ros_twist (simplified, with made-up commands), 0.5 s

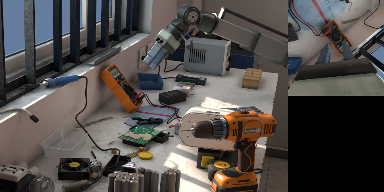R 749 568 177, 49 37 -79, 16 85 50, 39. Camera 292 2182 605, 27 -91 -31, -95 -30 5

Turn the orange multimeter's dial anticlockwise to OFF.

twist: {linear: {x: 0.006, y: 0.064, z: -0.048}, angular: {x: -0.94, y: -0.56, z: 0.61}}
gripper: {position: 0.022}
